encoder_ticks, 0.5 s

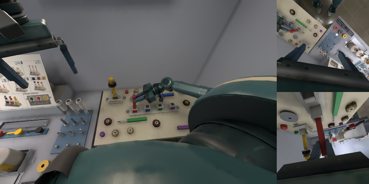R joints 8 60 -28 101 111 -43 -70, 440 -230 135, 36 77 -52, -90 43 1, 19. L joints 118 22 -91 94 -63 98 -107, 414 49 448, 0 0 -100, 0 100 0, 110. Torso joints 494. Base. Head -31 47. Camera 97 -42 621, 58 -35 -73, -52 -85 0
2135,2731,1732,3198,3314,1555,1255,19,3393,2300,1010,3113,1330,3158,830,110,494,0,0,2048,1691,2584

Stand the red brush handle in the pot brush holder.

2130,2704,1727,3165,3311,1551,1221,0,3393,2300,1010,3113,1330,3158,830,110,494,0,0,2048,1691,2584
